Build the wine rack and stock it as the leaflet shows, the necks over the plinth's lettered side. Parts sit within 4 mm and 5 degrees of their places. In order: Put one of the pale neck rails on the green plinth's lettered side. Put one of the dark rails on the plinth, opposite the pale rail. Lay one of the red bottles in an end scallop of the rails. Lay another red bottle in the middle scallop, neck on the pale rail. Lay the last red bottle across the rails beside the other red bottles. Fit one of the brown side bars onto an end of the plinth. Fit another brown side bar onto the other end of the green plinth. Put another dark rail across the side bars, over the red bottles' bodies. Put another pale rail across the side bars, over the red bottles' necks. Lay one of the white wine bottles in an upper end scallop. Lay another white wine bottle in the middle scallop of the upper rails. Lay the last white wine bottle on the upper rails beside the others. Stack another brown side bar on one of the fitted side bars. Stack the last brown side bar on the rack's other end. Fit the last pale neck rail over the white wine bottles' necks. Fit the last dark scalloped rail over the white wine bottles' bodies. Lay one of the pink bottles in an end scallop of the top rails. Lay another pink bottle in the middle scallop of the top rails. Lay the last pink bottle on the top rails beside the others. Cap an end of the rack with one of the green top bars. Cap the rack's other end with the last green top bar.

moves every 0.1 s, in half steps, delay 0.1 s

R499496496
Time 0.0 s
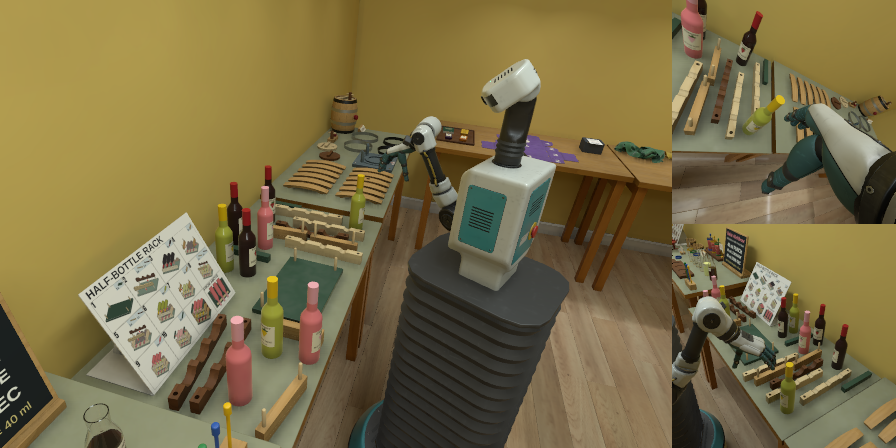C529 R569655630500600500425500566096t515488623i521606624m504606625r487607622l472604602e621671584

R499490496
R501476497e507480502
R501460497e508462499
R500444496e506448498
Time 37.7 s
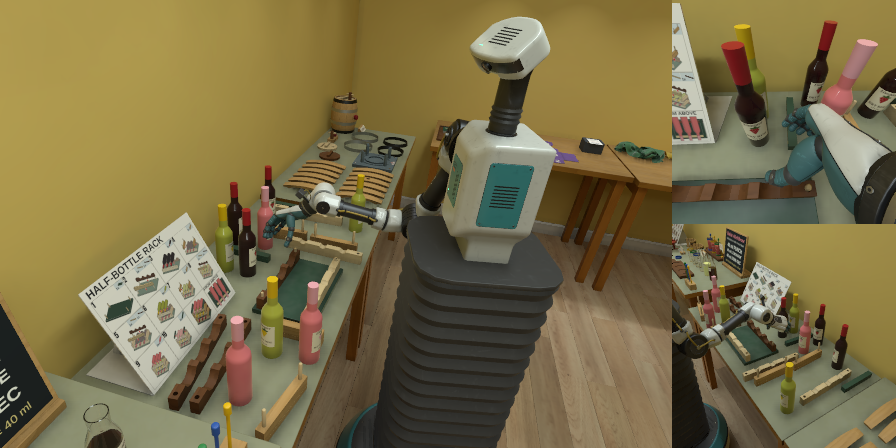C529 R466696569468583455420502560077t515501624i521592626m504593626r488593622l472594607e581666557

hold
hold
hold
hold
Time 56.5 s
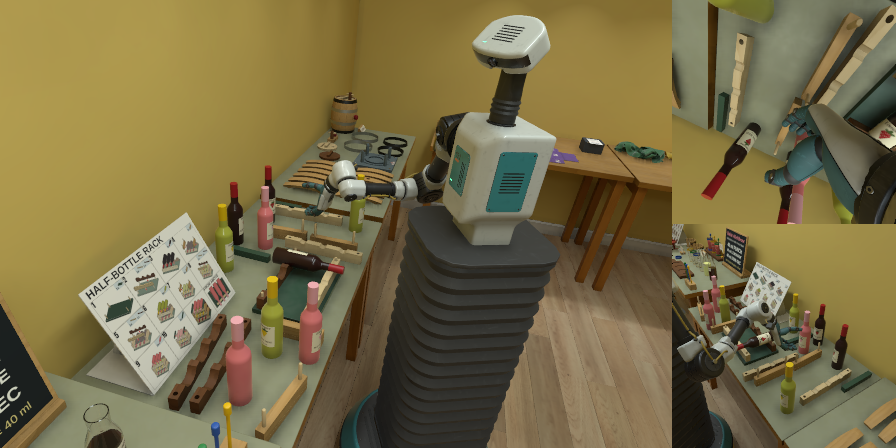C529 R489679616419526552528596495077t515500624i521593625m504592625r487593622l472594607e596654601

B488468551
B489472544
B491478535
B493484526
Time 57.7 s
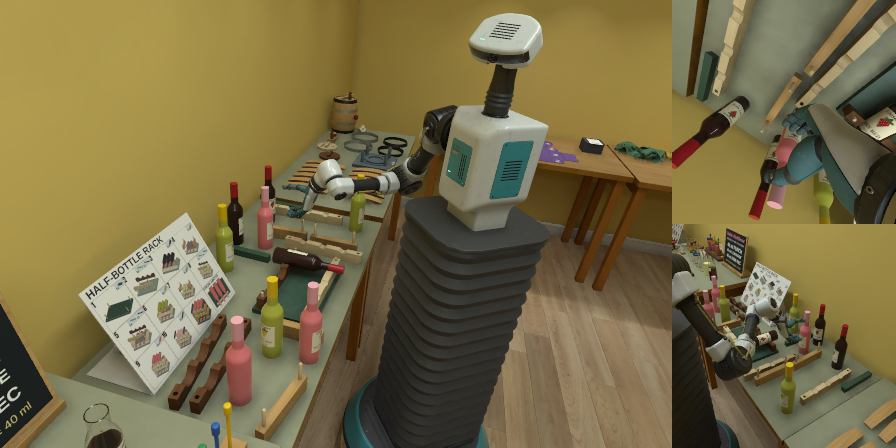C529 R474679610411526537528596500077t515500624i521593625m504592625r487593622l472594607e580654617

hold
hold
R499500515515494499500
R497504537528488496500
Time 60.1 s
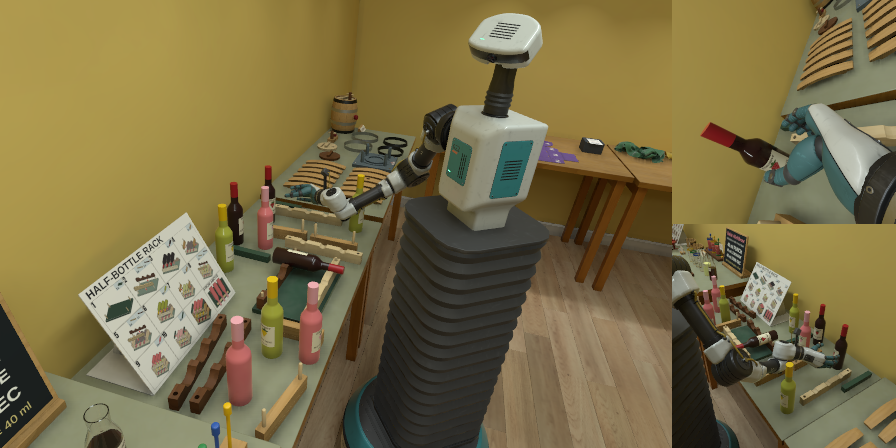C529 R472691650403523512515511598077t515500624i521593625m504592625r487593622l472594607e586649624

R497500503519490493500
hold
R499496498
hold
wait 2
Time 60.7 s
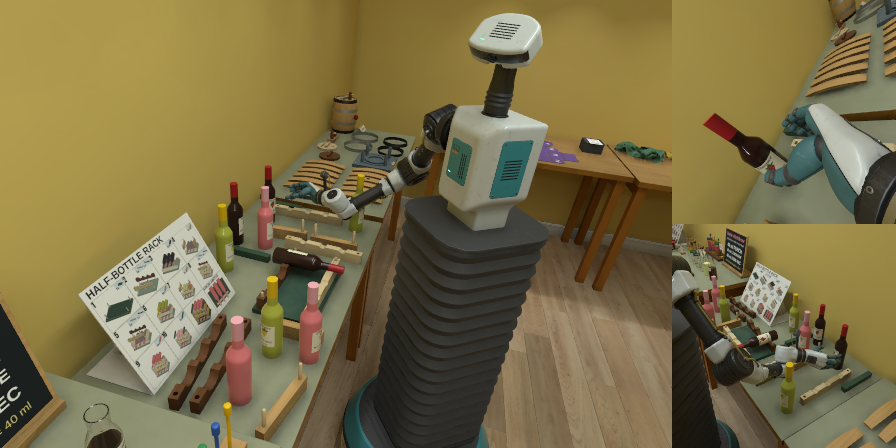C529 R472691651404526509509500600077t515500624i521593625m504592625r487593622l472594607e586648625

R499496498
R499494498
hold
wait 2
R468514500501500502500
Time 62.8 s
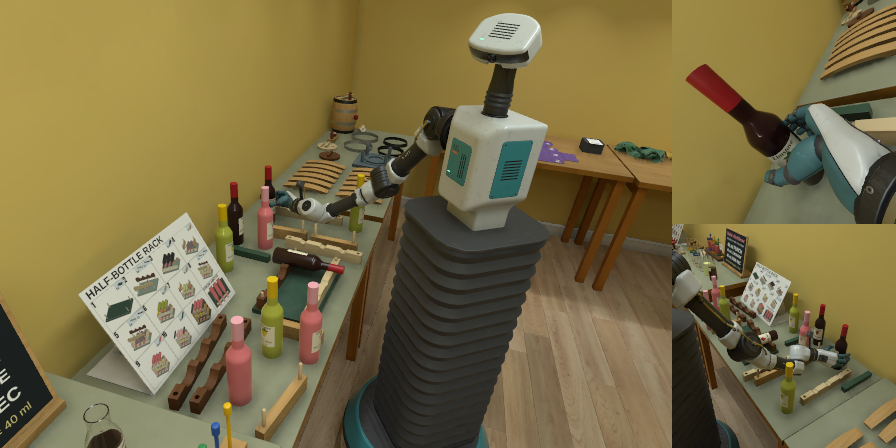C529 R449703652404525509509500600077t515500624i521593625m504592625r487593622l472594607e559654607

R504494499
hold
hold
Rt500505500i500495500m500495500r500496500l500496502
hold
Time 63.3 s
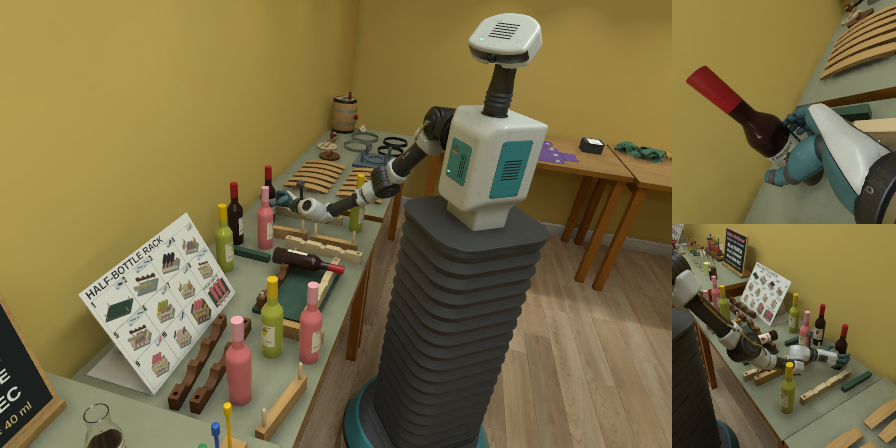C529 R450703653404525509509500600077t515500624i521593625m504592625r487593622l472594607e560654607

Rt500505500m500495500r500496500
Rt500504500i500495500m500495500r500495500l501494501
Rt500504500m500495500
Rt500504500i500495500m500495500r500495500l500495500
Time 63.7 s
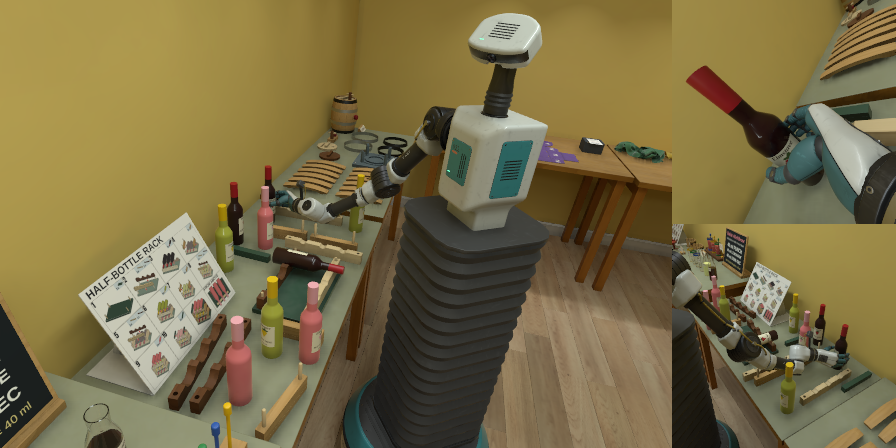C529 R450703653404525509509500600066t515506624i521587625m504586625r487588622l472589609e560654607

Rt500504500i500495500m500495500r500495500l500496500
Rt500504500i500495500m500495500r500495500l500496500
Rt500504500i500495500m500500501r500495500l500496500
Rt500504500i500501500m500501500r500495500l500496500
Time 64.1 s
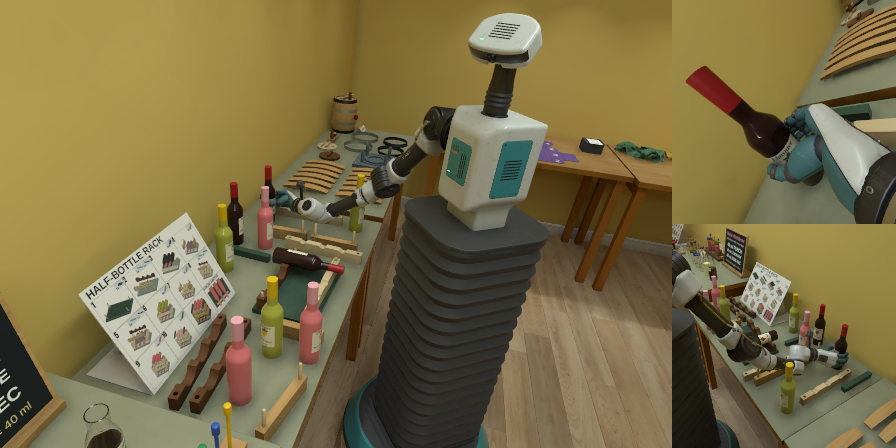C529 R450703653404525509509500600056t515511624i521581625m504581625r487582622l473582609e560654607

Rt500512499i500495499m500497499r500495500l500497500
Rt501525496i500488498m500493498r501497499
Rt502535492i500482497m500490498r501495499
hold
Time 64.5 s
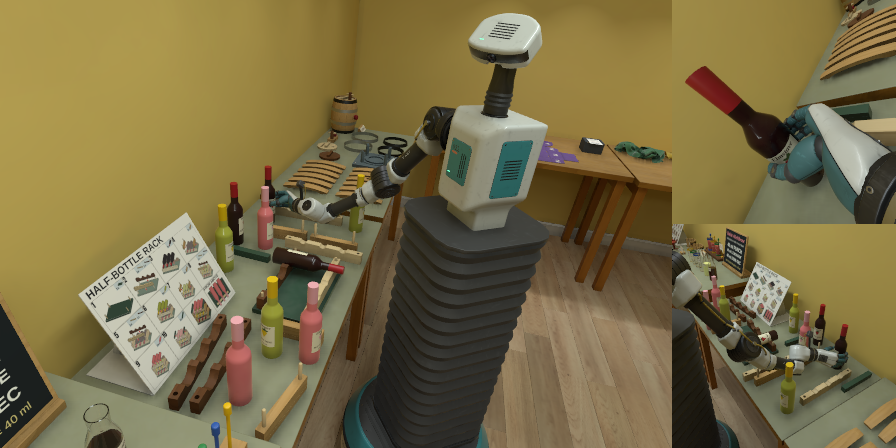C529 R449703652404525509509500600053t515512624i521580625m504580625r487580622l473578609e560654607

Rt502535491i499481497m500489498l500497500
R504492499
R504486499
R501476497m501489498r500494499
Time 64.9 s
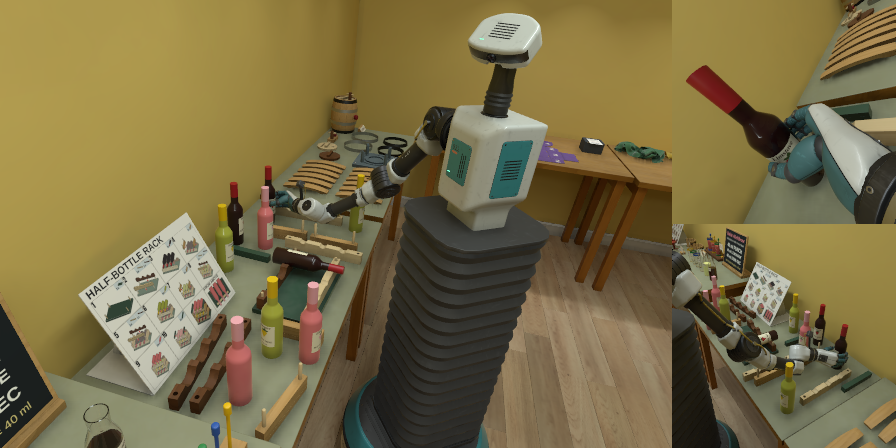C529 R450702652404526509509500600051t515514624i521579625m504580625r488580622l473576609e560655607

R499466498
R501454497
R503448497
R503452497
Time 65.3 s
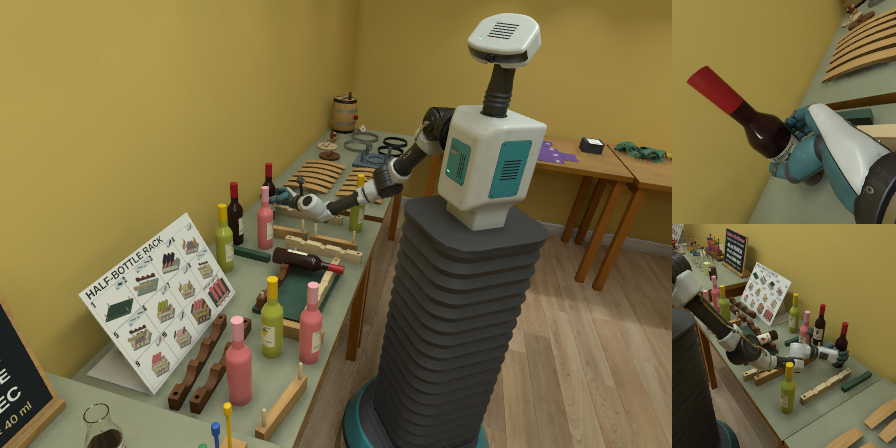C529 R449698653404526509509500600051t514514624i520579625m504580625r487580622l473575609e563654610

R501462497t505534492
R501478497
hold
hold
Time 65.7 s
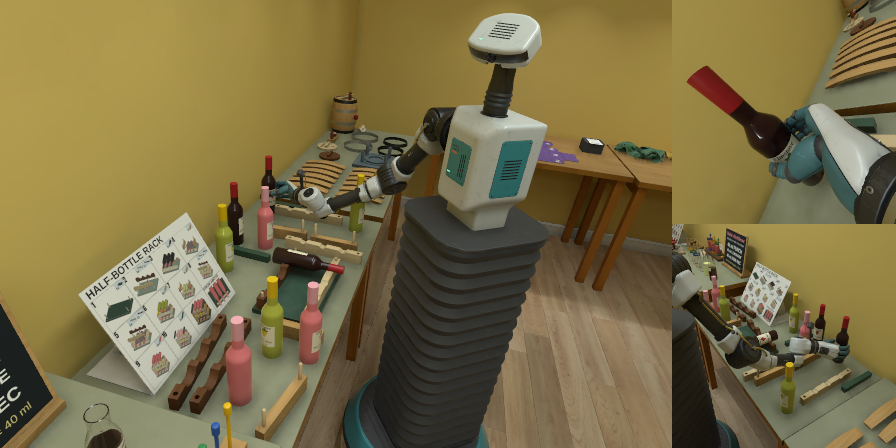C529 R449691652404526509509500600051t515514624i520579625m504580625r487580622l473575609e566653613

hold
R503476492488506509500
R503460486476512516500
R504452481473516519500
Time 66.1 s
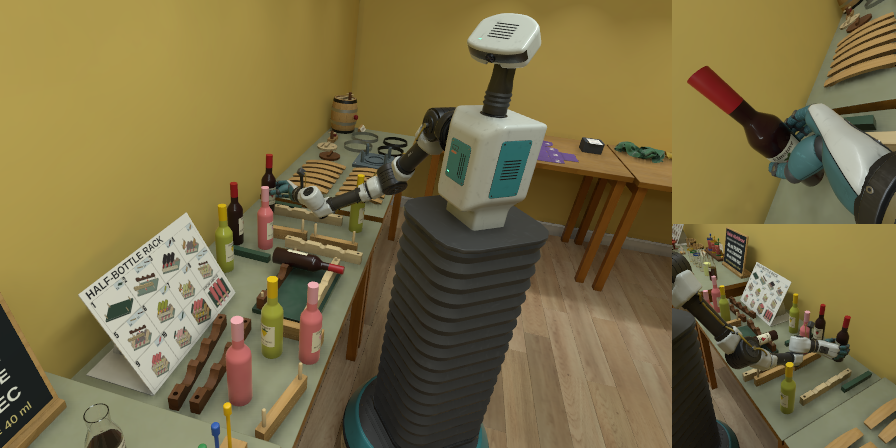C529 R450689652403522510512506599051t515514624i520579625m504580625r487580621l473575609e566653613

R505452479473516519500
R504454477470516518500
R503454475470518518500
R505452474470518518500
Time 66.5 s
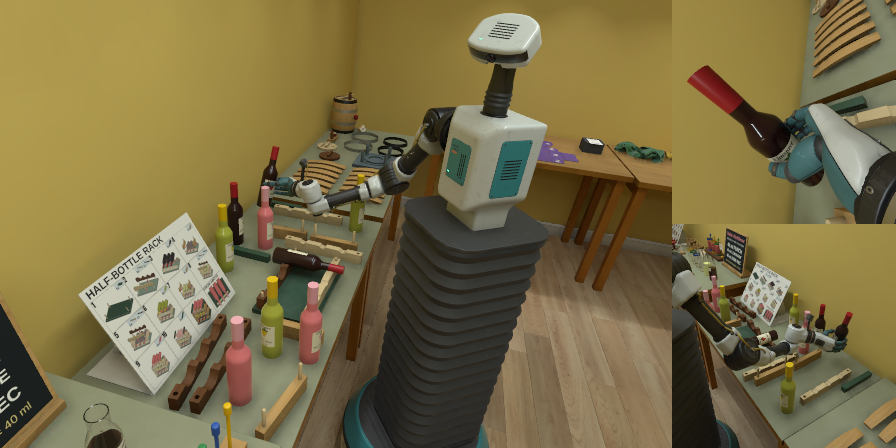C529 R450680648403513518521529593051t515514624i520579625m504580625r487580621l473575609e568654614

R504454473470518518500
R504454473470518516500
R506454472469516514500
R507452469469516514500
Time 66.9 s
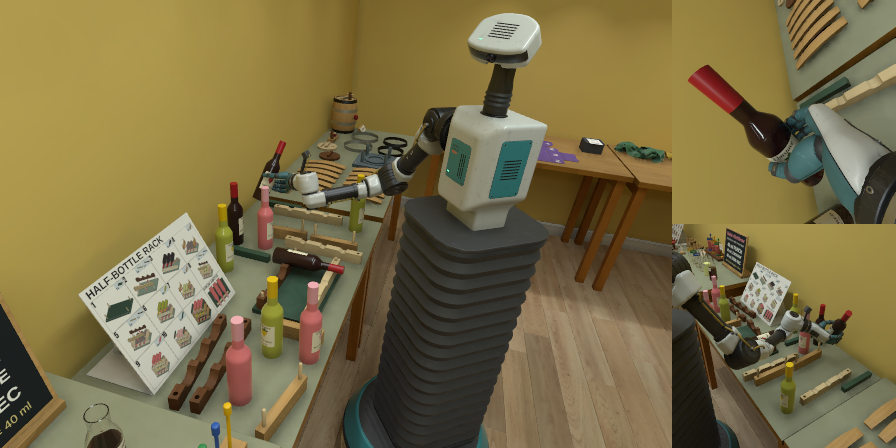C529 R451671643405507529528552581051t515514624i520580625m504580625r487580621l473575609e567654613

R507452469469518514500
R507452469469518514500
R509454469469516514500
R509456467468516512500
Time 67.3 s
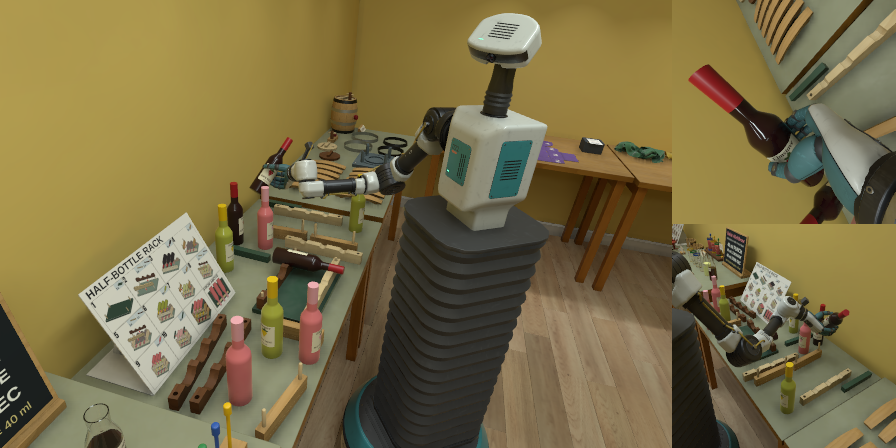C529 R453663638408506540531572562051t515514624i520580625m504580625r487580621l473575609e564653612

R510456464468516512500
R511458462468518512500
R515462460468518510500
R516464458468516510500
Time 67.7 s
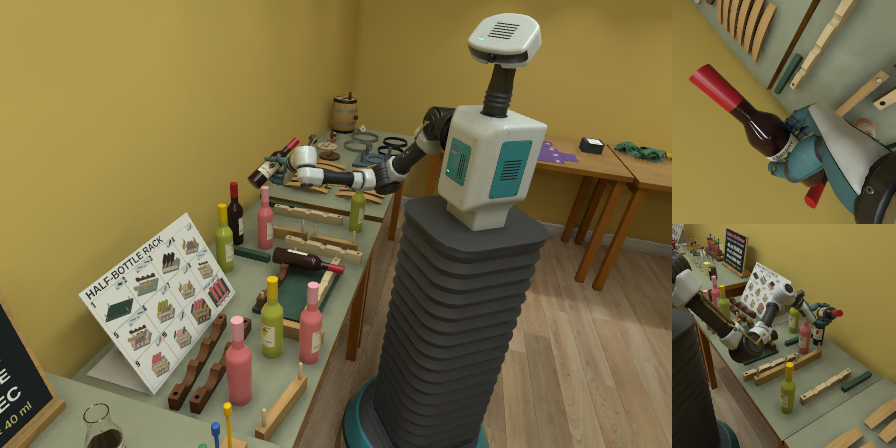C529 R455655631414509549531587539051t516515624i520580625m504581625r487580621l473575609e560653611

R517468455468516510500
R518474452467516508500i500479496m500488497
R519478450467516508500
R522486445466516507500
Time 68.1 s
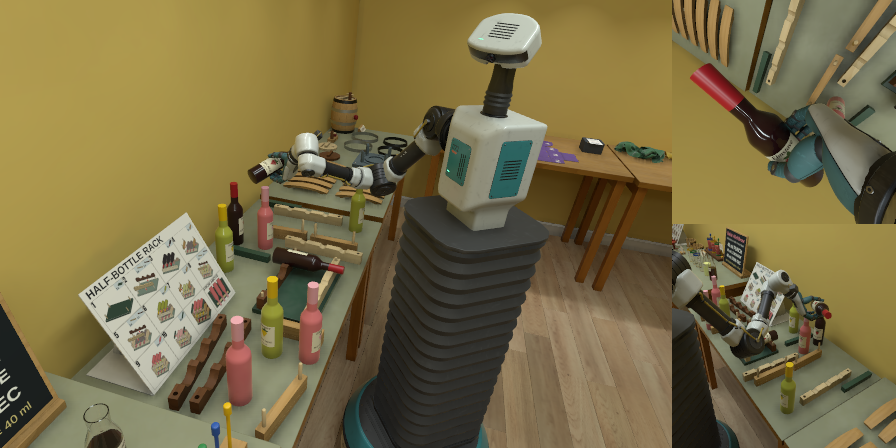C529 R459651622419517556529595513051t516515625i520580625m503581625r487580621l473575609e556653608

R525492441466516507500
R524500439466516507500
R523508438465516505500
R522514434465516503500t500533491
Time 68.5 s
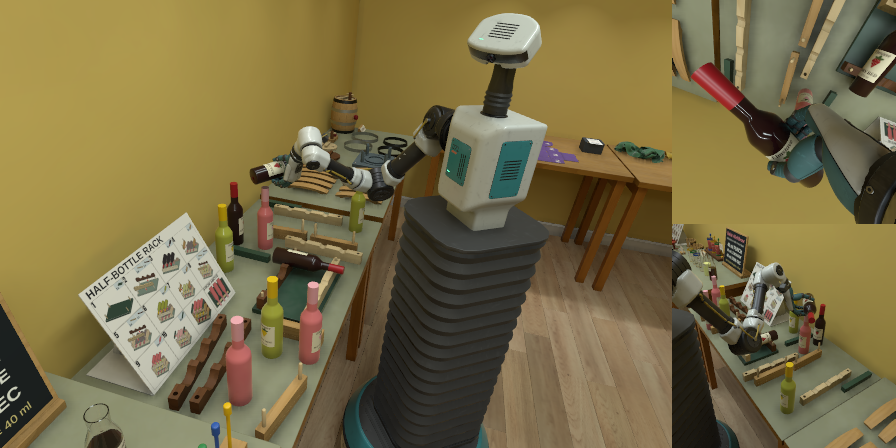C529 R464651610425528560525596486051t517515625i520581625m503581625r487580621l473575609e553655602

R521518432465516503500
R522524429467516502500
R522528429467516502500
R521530427466516500500
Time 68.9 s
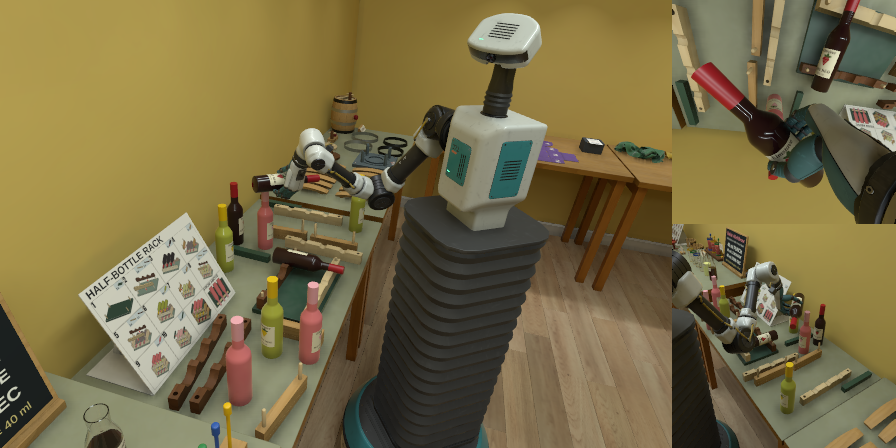C529 R468657595432542560520589459051t517515624i520581625m503581625r487580621l473575609e553658593

R522530429465516498500
R523532427464518497500
R523534427464518497500t499532491m501487497
R523534427467518498500
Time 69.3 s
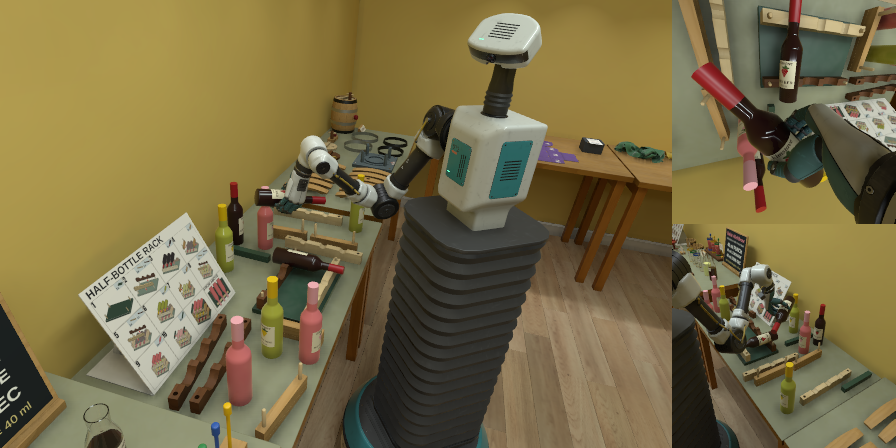C529 R472666580440558555514575436051t517515624i521581625m503581625r487580621l473575609e556662583

R523534427467518498500
R521536427466518496500
R520536430467518493500t498533491
R521536432467518493500
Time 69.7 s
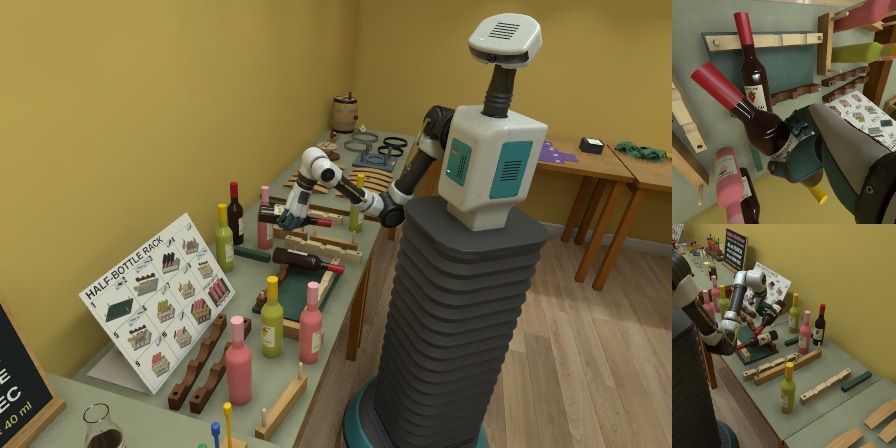C529 R477675565450573547506557418051t517515624i521581625m504581625r487580621l473575609e561666575

R519536433468518495500
R520538435468520495500
R519536439467520493500
R518536446467520493500
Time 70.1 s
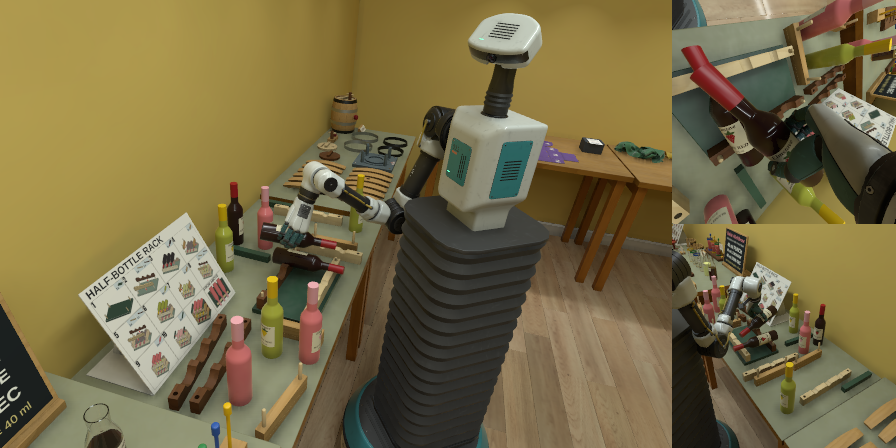C529 R481685551460585535496537407051t516515624i521581625m504581625r487580621l473575609e566668569

R516536451467520493500
R514538458469522493500
R511538468469522493500
R508538477470522494500t497533491i500479496r500495500
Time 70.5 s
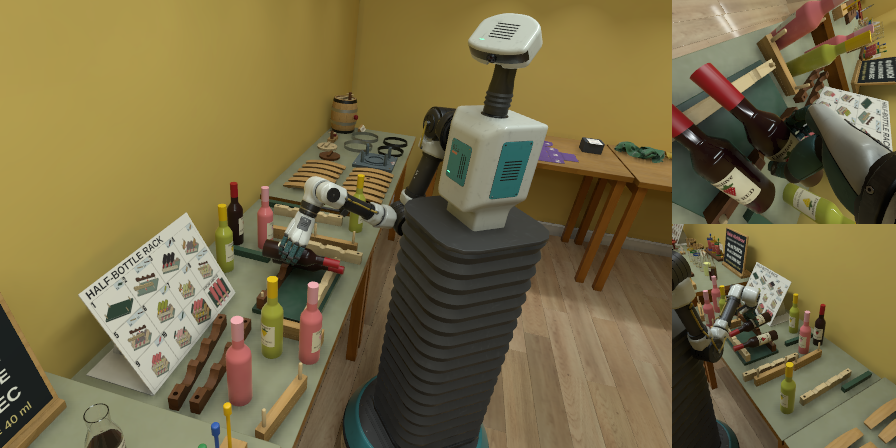C529 R484695541469593520482515403051t516515624i521580625m504581625r487580621l473575609e572670569

R506534487474522493500
R502516495483514496500
hold
hold
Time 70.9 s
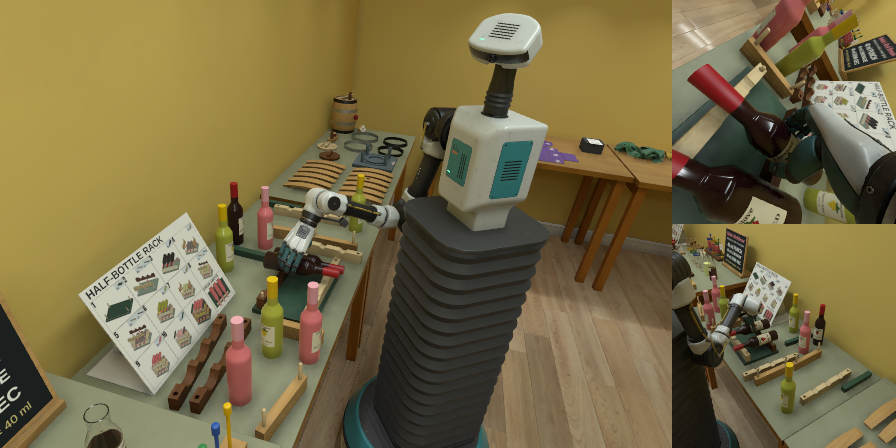C529 R485702538476597508471500404051t514514624i521580625m504581625r487581622l473575609e576670574

R504492499501500502500
Rt501533491
R502494499501500502500
R500502500501502504500
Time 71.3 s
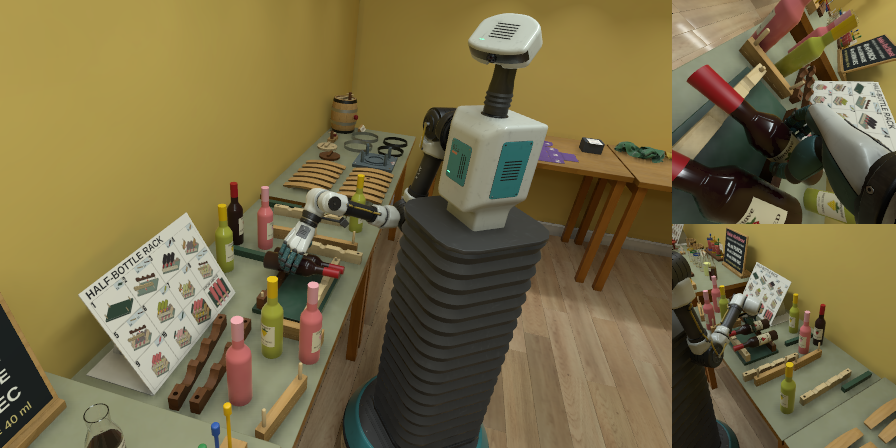C529 R485702538475597508470500404051t514514624i521580625m504581625r487581622l473575609e577670574

R499512503502502506500
R501520502
R502520499
R503516497
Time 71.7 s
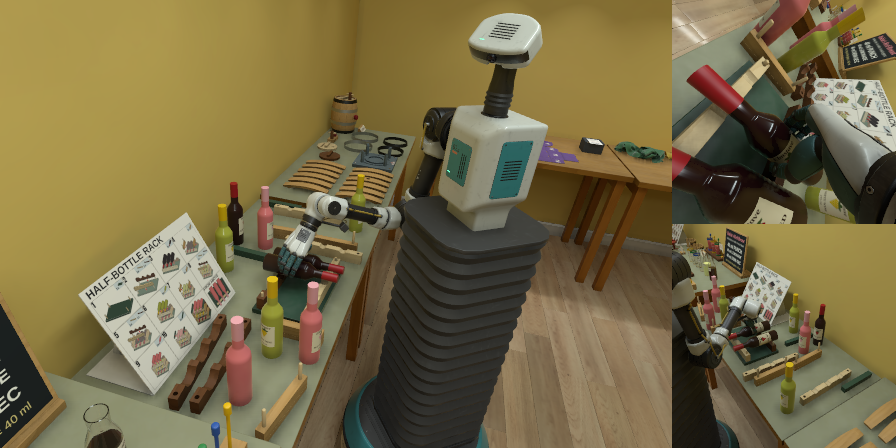C529 R484706539473596509470501405051t514514624i521579625m504580625r487580622l473575609e578671574

R501512497
R502508499t502534491r500494499
R502504499
hold
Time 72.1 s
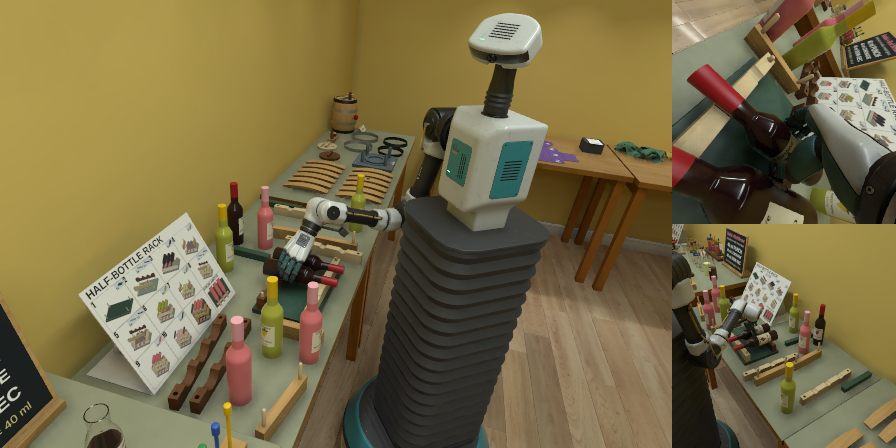C529 R484710539473596509470500405051t515514624i521579625m504580625r487580622l473575609e579671574

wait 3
R502496499
R502498499
hold
hold
R502500499t501518498i500490499m500494499r500497500
Rt501500500i500499500m500499500r500499500
R502500499t500498500i500502500m500502500r500502500l500502500
Rt500496500i500504500m500504500r500504500l500505500
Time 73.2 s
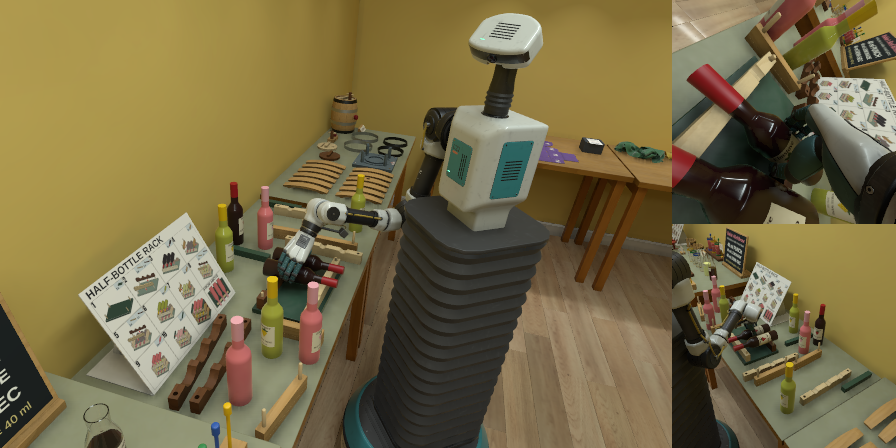C529 R484710539472596509470500405052t514513624i521580625m504581626r487581622l473575609e579671574

Rt500490500i500510500m500510500r500509500l500512500
Rt500492500r500509500l500512499
Ri500503500m500503500r500504500l500509499
Rt501495500m500498500
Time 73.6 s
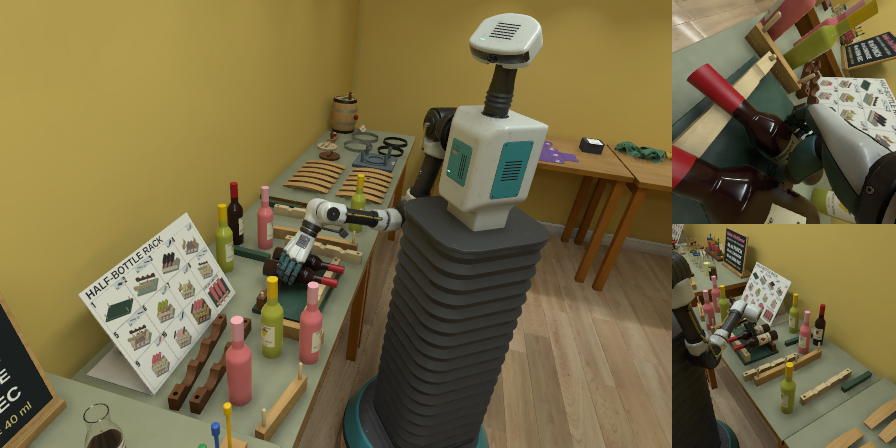C529 R484710539473596509470500405066t514508625i521589625m504590626r487589622l472587609e579671573

R503482501r501498500
R503456501
R501438502498502501500t501496499
R500436500495506498500
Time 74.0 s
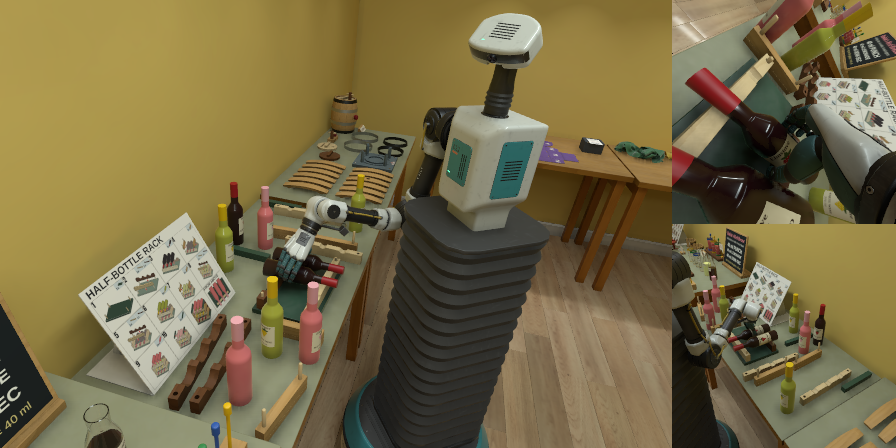C529 R484708539473596509470500405067t515506625i521588625m504588626r487589622l472590609e579671574

R492440501486512492500t500496500i500505500m500505500r500505500l500504498
R481448507480518488500
R469454514477524485500t500499501
R460456520475526486500l500499501
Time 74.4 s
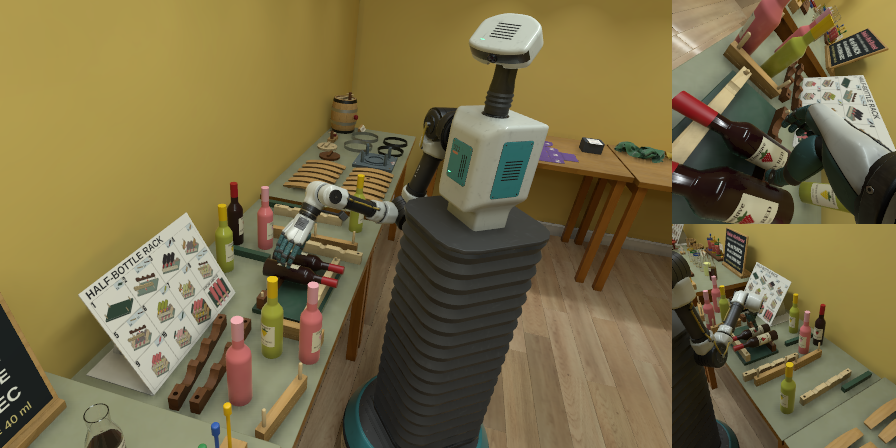C529 R483695540478597503462494408076t515500624i521592626m504591626r488592622l472593607e574669580

R455454524475526486500t500501500
R454454524475526486500l500499501
R450452526475526486500l500501499
R451452528477526485500
